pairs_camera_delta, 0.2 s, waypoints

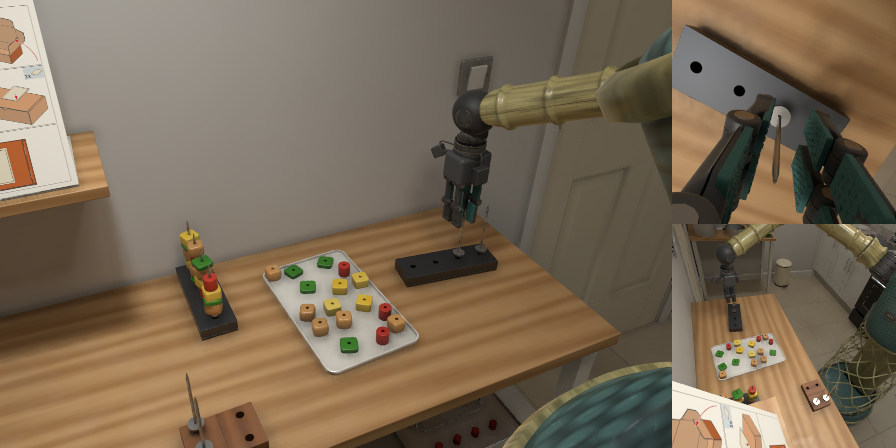R 265 -23 1267, -1 83 55, 86 -27 42, 26. Base. Camera 814, 1 -83 -55

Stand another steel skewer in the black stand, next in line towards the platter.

position x=-1 y=-13 z=-10 rotation rx=-0.1 ry=+0.1 rz=-0.2 | base forward=+0 left=+0 turn_left=+0.0
